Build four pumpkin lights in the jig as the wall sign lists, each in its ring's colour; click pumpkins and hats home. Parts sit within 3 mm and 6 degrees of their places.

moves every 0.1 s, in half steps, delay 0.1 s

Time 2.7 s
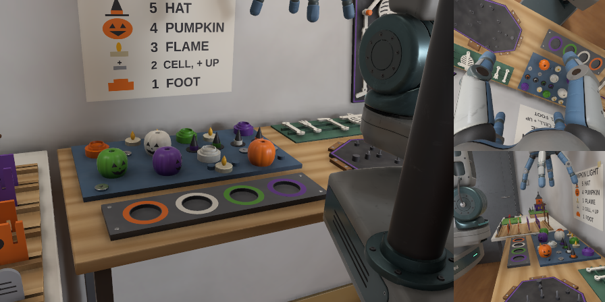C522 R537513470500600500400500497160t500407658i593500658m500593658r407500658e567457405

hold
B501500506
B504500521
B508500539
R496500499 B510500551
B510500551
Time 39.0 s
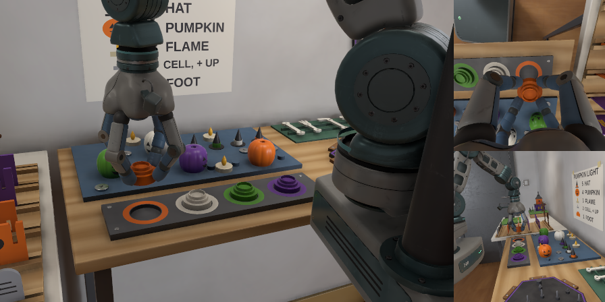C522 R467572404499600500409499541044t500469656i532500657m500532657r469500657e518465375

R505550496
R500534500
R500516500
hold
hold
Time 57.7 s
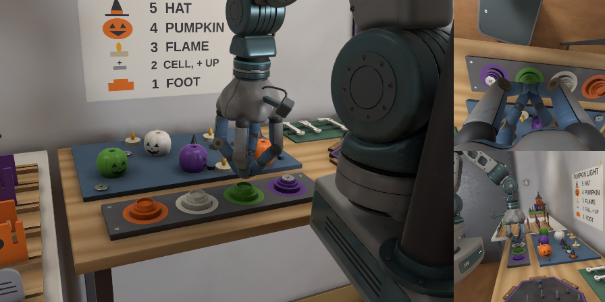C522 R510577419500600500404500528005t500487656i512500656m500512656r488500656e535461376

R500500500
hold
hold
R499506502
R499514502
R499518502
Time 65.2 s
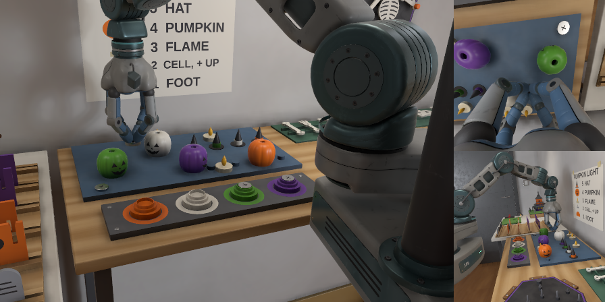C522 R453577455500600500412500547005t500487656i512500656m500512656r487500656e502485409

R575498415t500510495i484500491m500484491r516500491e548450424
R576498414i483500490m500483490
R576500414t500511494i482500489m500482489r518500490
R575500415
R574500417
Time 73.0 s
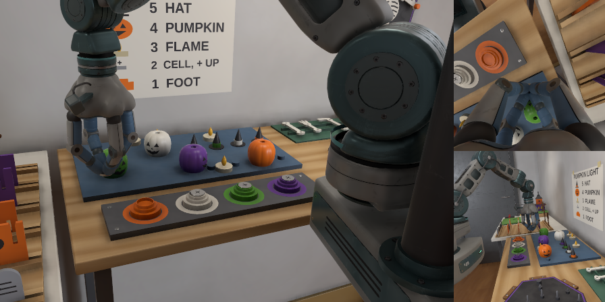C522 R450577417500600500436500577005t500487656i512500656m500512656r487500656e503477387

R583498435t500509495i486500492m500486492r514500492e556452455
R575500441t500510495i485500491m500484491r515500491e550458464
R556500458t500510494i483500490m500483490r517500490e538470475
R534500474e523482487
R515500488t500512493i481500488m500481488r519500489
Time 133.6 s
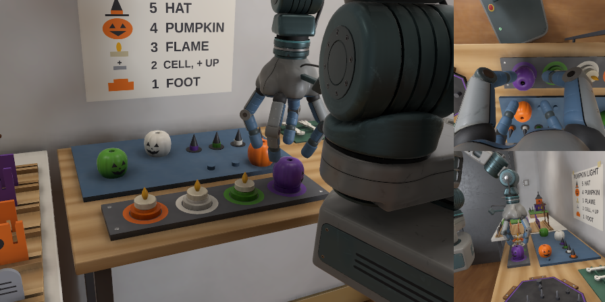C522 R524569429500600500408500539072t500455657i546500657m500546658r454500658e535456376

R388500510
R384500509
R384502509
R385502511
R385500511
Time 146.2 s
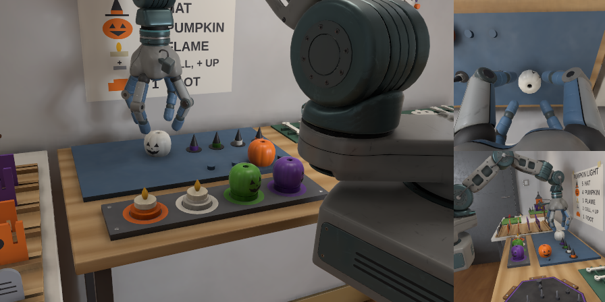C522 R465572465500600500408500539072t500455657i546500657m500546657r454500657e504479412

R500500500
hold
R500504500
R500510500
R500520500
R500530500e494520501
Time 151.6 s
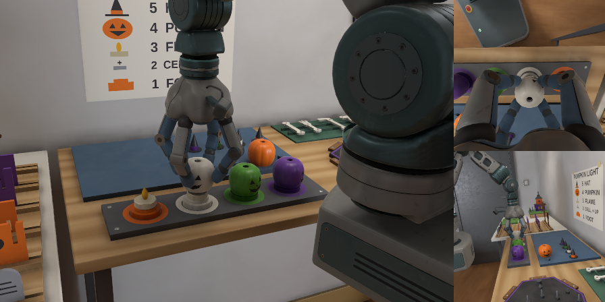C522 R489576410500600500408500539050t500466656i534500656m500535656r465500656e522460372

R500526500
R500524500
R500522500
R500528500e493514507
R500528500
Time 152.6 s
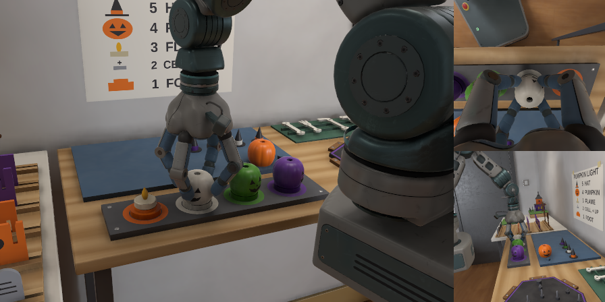C522 R489581411500600500408500539049t500466656i534500656m500535656r466500656e520462374

R500494500
R500496500
hold
hold
hold
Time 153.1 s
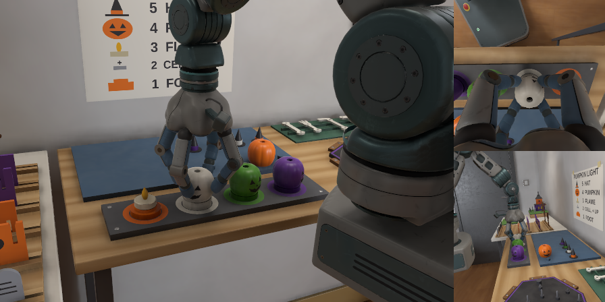C522 R489580411500600500408500539049t500466656i534500656m500535656r466500656e520461373

R500504500
R500508500
hold
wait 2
Rt500512495i480500492m500480492r520500492
Rt500499500i501500500m500499500r501500500
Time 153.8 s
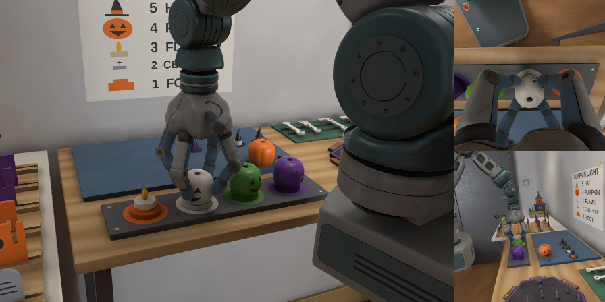C522 R489581410500600500408500539051t500465656i535500657m500536657r465500656e520462374

Rt500498500i502500500m500502500r498500500
Rt500496500i504500500m500504500r496500500
Rt500492500i508500500m500508500r492500500
Rt500491501i509500500m500509500r491500500
R502502501i507500500m500506500r493500500
Rt500497501i503500501r497500501
R500492500m500501501
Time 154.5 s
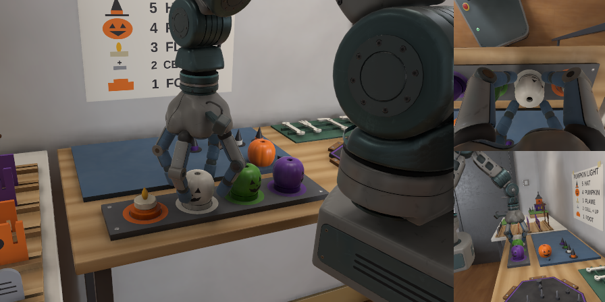C522 R489581411500600500408500539071t500455657i545500657m500545657r455500657e520462374

R500478500
R500460500
R502446501
R508450513
R521470533
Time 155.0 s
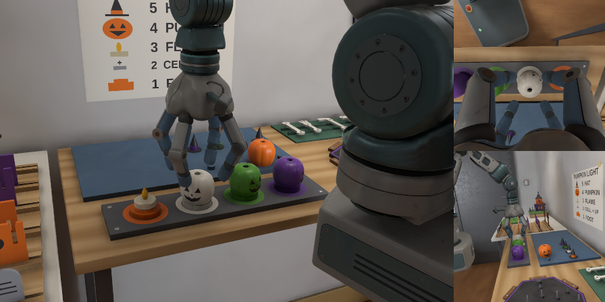C522 R489572411500600500408500539072t500455657i545500658m500546658r455500658e523459370

R536488558
R549498578
R556500590
R560500595
R560500595
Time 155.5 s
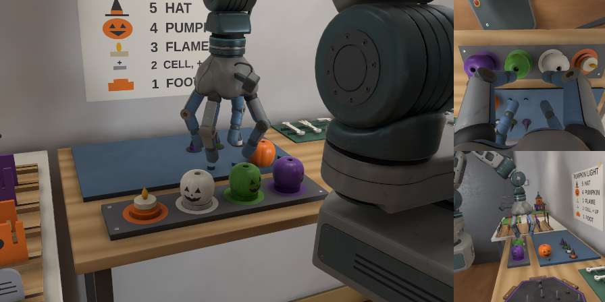C522 R501569428500600500408500539072t500455657i545500658m500546658r455500658e526458377

R561500593e507514558
R558500591e512516558
R555500587e512514558
R547502574e510514554
R534508551e507510536
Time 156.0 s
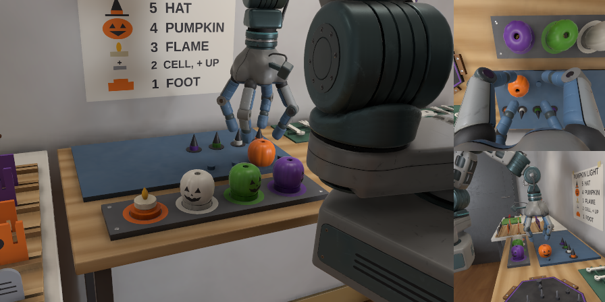C522 R517569452500600499408500539072t500455657i545500658m500546658r455500658e529461393

R517512528e503510524
R507514512
R502512504
hold
R499502497
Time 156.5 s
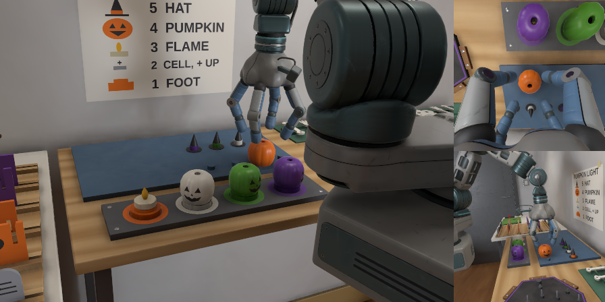C522 R521572457500600500408500539072t500455657i545500658m500546658r455500658e530464400

hold
R500500500
hold
R500506500
R500514500
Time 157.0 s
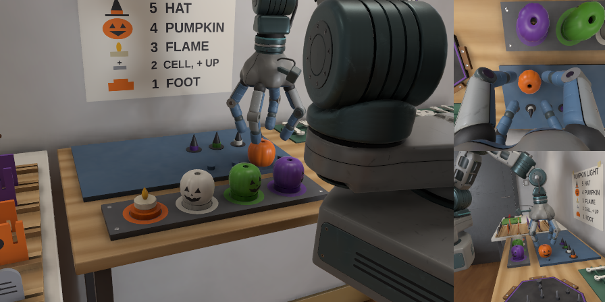C522 R521572457500600500408500539072t500455657i545500658m500546658r455500658e530464400

R500526500
R500534500
R500538500
R500536500
R500526500
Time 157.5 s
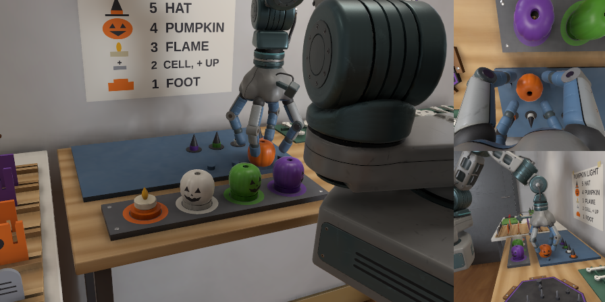C522 R521580457500600500408500539072t500455657i545500658m500546658r455500658e529466404

R500514500
hold
hold
R500500500
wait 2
Rt500511500i487500500m500487500r512500500
hold
Rt500512500m500488500r512500500
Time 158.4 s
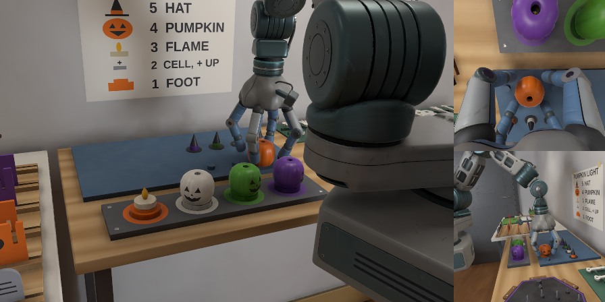C522 R521583457500600500408500539069t500456657i544500658m500544658r456500658e529468406

Rt500506499i489500497m500489497r511500497
Rt500515494i476500489m500476489r525500489
Rt500524489i462500480m500462480r538500480
Rt500525488i461500478m500461478r539500478
hold
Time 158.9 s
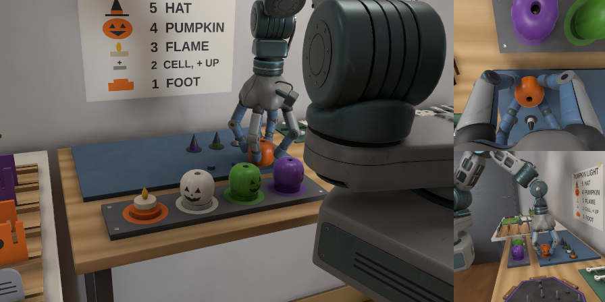C522 R521583457500600500408500539050t500466657i534500657m500535657r465500657e529468406

R500492500
R500478500
R496456495
R491432489
R475428472
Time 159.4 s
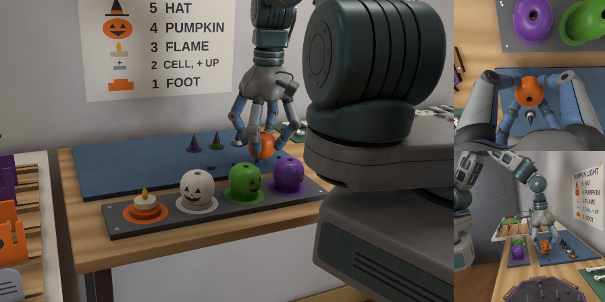C522 R520579457500600500408500539049t500466656i534500657m500535657r466500657e529466403

R455444449
R436466429
R427486421
R425498417
R425500417e485498447
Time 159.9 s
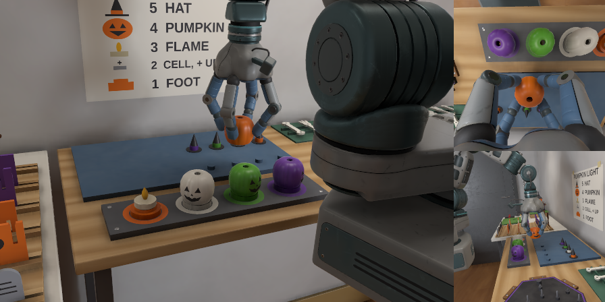C522 R505566441500600500408500539049t500466656i534500657m500535657r466500657e527459387

R425500417e486500448
R426500415e486500452
R425500417e484502456
R425500417
R427500418
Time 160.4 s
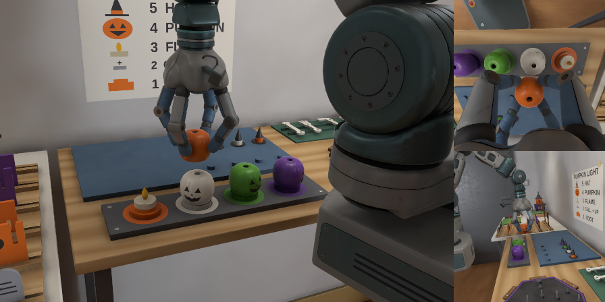C522 R485566419500600500408500539049t500466656i534500657m500535657r466500657e522459374

R429500422
R439500433
R456500450
R474502471
R489506488
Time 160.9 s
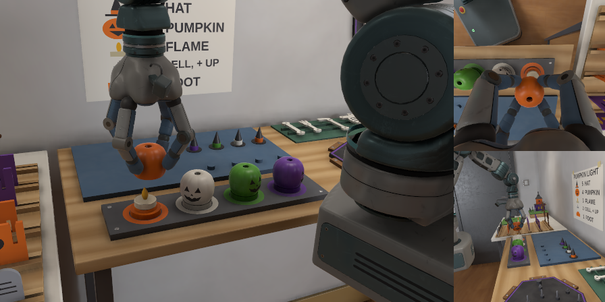C522 R470566403500600500408500539049t500466656i534500657m500535657r466500657e517460367

R497510498
R500514500
R502512501
hold
R502502501
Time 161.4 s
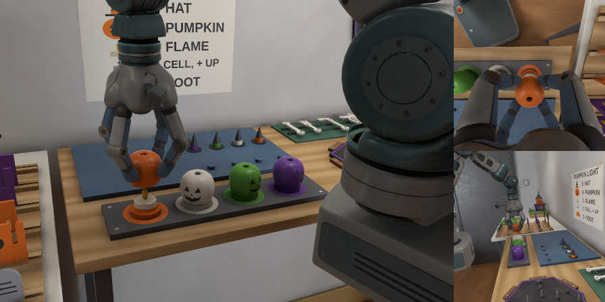C522 R468569402500600500408500539049t500466656i534500657m500535657r466500657e515461367

hold
hold
hold
R500512500
R497526501
R497536501
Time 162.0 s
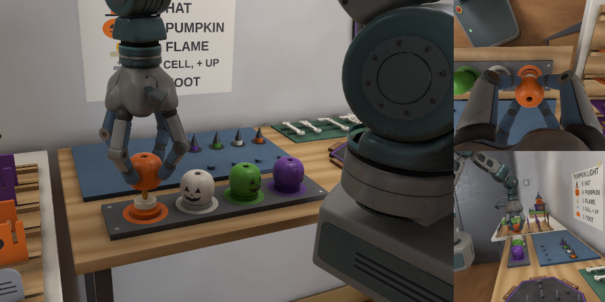C522 R469570402500600500408500539049t500466656i534500657m500535657r466500657e515462367

R500538500
R503536499
R500530500
R500526500
R500524500
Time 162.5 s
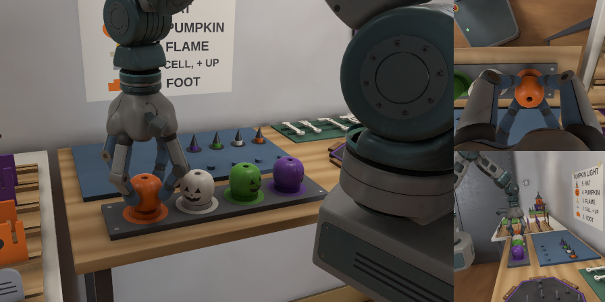C522 R468580402500600500408500539049t500466656i534500657m500535657r466500657e511465370

R500522500
R500526500
R500528500
R500524500
R500510500e498512499
R500496500
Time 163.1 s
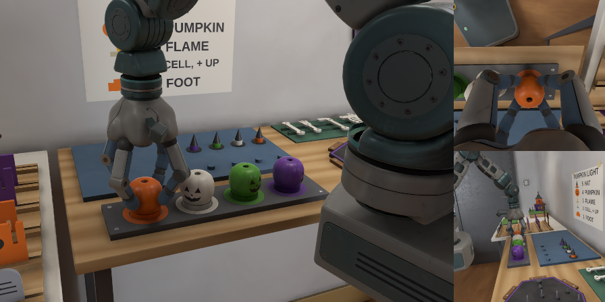C522 R468581402499600500408499539049t500466656i534500657m500534657r466500656e509466371

R500492500
R500490500
hold
hold
hold
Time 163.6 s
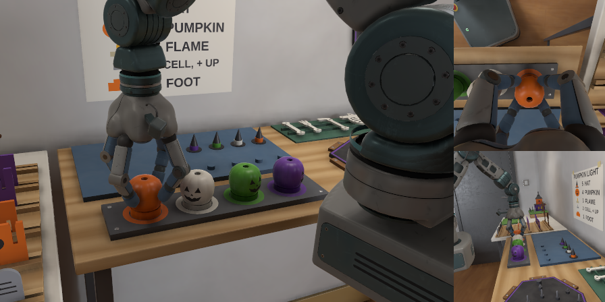C522 R468580402500600500408500539049t500466656i534500657m500534657r466500657e511466370

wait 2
R500504500
R502508501
R502508501
hold
R500500500
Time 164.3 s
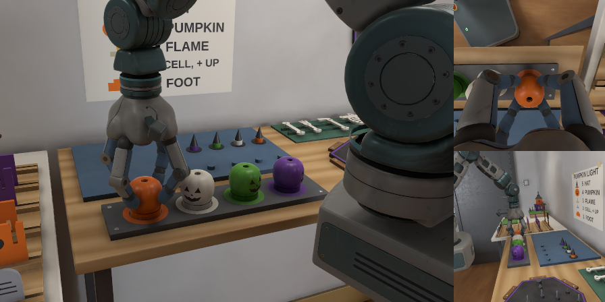C522 R468581402500600500408500539049t500466656i534500657m500534657r466500657e510466370

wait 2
Rt500512496i479500492m500479492r521500492
Rt500499500i499500500m500499500r499500500
Rt500498500i502500500m500502500r498500500
Rt500496500i504500500m500504500r496500500
Rt500492500i509500500m500509500r492500500
Rt500490501i510500500m500510500r491500500
Rt500494501i507500500m500507500r493500500
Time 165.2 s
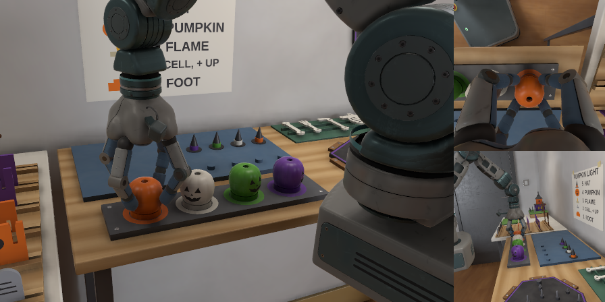C522 R468581402500600500408500539059t500461656i539500657m500539657r461500657e510466370

Rm500503500r497500500
R500492500
R500476500
R502458501
R501444503
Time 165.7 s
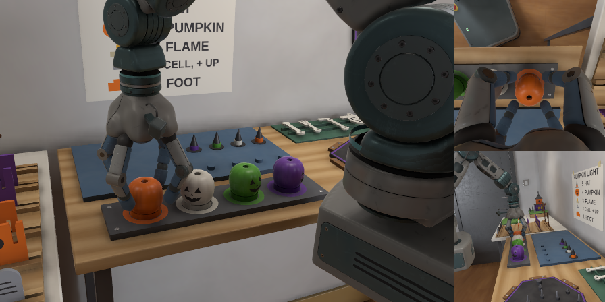C522 R468580402500600500408500539072t500455657i546500657m500546657r455500657e511465370

R503450517
R507472543
R514490574
R520498597
R522500608
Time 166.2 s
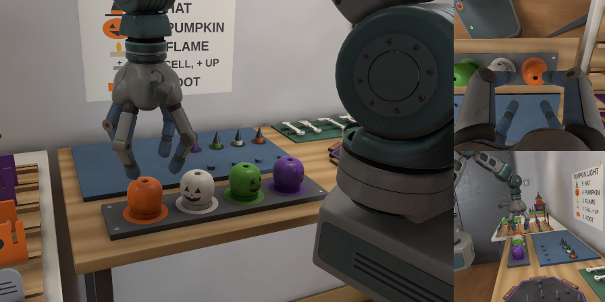C522 R470569410500600500408500539072t500455657i546500657m500546657r455500657e514462372

R522502612
R522500612
R522500612e495522569
R522500612e496528567
R522500612e497528570
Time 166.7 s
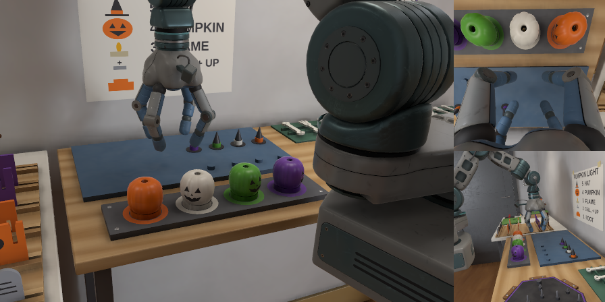C522 R477569439500600499408500539072t500455657i546500657m500546657r455500657e513466390

R523500611e498524575
R522502608
R517508590
R513520564
R507526536
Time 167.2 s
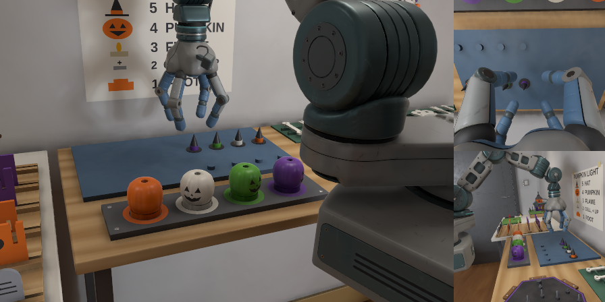C522 R483570467500600499408500539072t500455657i546500657m500546657r455500657e513473410

R502524516
R499516504
hold
hold
hold
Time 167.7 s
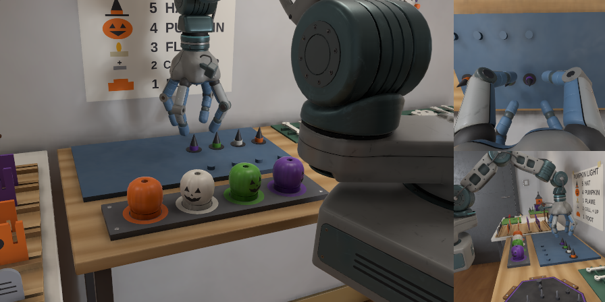C522 R484575472500600500408500539072t500455657i546500657m500546657r455500657e512476415

R501502498t500511500i489500500m500488500r511500500
R501504498
R500508500t500511500i489500500m500488500r511500500
R499508502t500511500i488500500m500488500r511500500
R499510502t500510500i489500500m500489500r511500500
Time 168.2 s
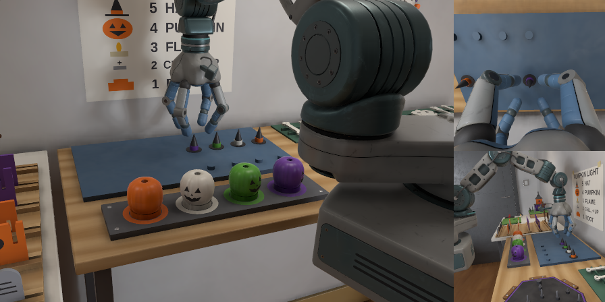C522 R484576471500600500408500539049t500466657i535500657m500534657r465500657e512476415

R500510500t500503499i495500499m500494498r505500499
R501512498t500511495i482500493m500482492r518500493
R501514498t500502500i496500499m500496499r503500499
R500516500t500511496i483500493m500484493r516500493
R500516500t500516492i477500487m500477487r523500487
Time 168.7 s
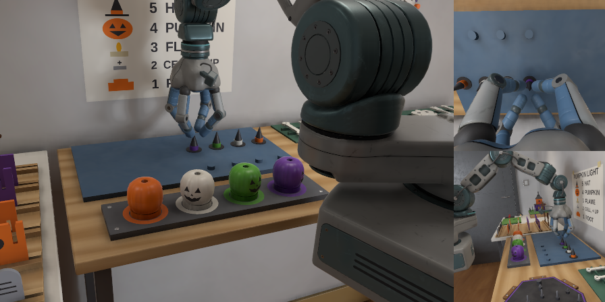C522 R484579471500600500408500539022t500478655i520500654m500519654r480500654e512478415

R500518500t500500501i499500501m500500501r500500501
R500522500t500504499i493500498m500494498r507500498
R500522500t500489506i514500507m500514507r486500507
R500520500t500492504r489500506
R501516498i515500506m500515506r486500506
